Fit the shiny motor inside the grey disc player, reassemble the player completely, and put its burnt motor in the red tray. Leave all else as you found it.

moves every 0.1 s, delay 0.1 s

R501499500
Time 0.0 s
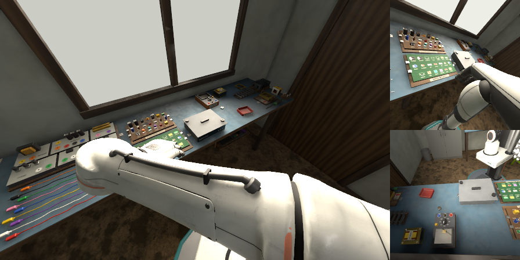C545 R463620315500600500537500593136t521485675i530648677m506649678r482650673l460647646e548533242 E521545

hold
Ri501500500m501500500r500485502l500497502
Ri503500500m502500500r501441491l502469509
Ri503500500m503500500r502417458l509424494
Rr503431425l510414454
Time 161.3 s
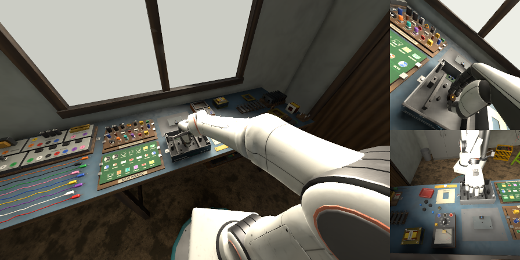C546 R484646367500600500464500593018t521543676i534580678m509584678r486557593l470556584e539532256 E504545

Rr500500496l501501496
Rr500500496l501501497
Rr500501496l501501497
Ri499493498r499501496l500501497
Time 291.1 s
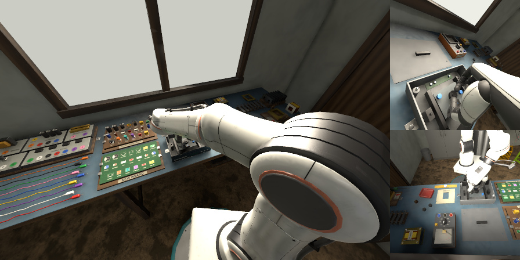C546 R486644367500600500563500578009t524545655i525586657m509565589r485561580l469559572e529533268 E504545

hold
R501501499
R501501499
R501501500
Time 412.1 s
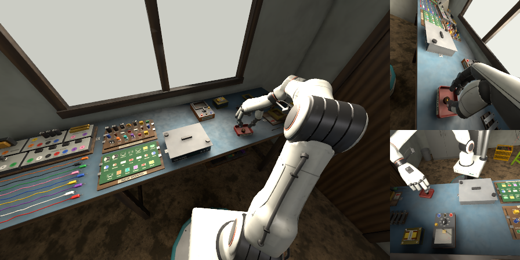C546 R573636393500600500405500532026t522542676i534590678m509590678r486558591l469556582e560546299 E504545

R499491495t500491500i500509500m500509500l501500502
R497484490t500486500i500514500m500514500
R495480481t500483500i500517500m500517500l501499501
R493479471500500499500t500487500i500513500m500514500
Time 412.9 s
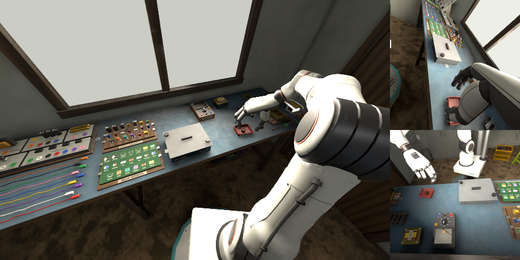C546 R568623374501600501405500533069t521521676i534612678m509612678r486557594l470555584e552537282 E504545

R491488462
R492490467
R494493474
R496495480
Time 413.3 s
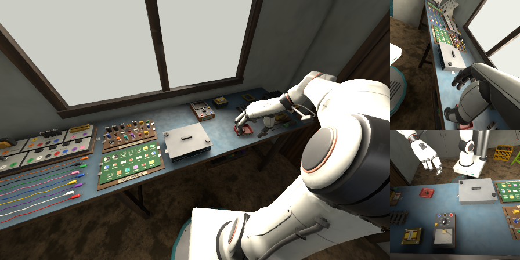C546 R564618358501600502405500533070t521521676i534612678m509612678r486557594l470555584e544533267 E504545

R498497489
hold
R500500500
hold
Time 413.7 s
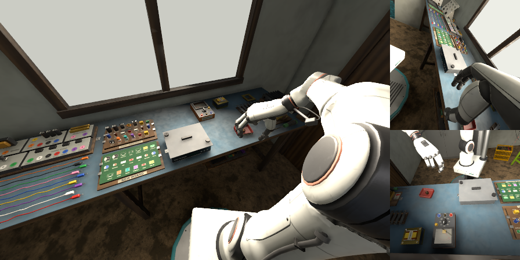C546 R564617355501600501405500533070t521521676i534612678m509612678r486557594l470555584e542533263 E504545

hold
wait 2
R501500500
hold
hold
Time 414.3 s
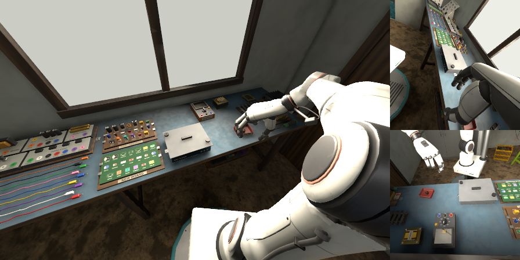C546 R564617355500600500405500532070t521521676i534612678m509612678r486557594l470555584e542533264 E504545

hold
hold
hold
hold
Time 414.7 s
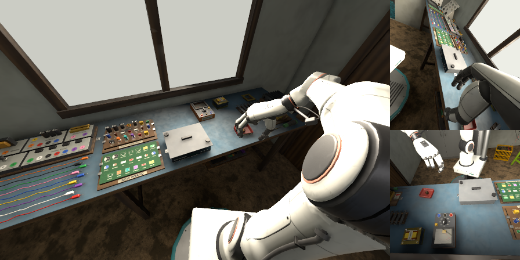C546 R564617355500600500405500532070t521521676i534612678m509612678r486557594l470555584e542533264 E504545

hold
hold
hold
hold
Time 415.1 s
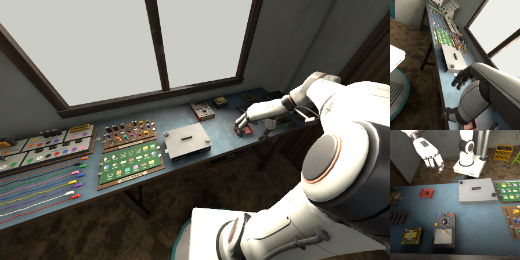C546 R564617355500600500405500532070t521521676i534612678m509612678r486557594l470555584e542533264 E504545

done
